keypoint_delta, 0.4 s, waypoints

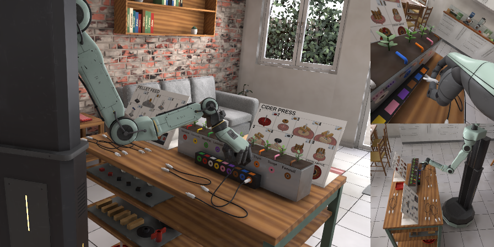R 237 524 1260, 10 99 14, 81 1 -58, 0, tips 21 43 128, 26 68 130, 8 54 76, -14 51 68. Base. Camera 1468, 2 28 96, 100 -5 0

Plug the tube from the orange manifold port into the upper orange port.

R542497491516499497509499489t504518491i501483490m500500500r500500500 B500500500
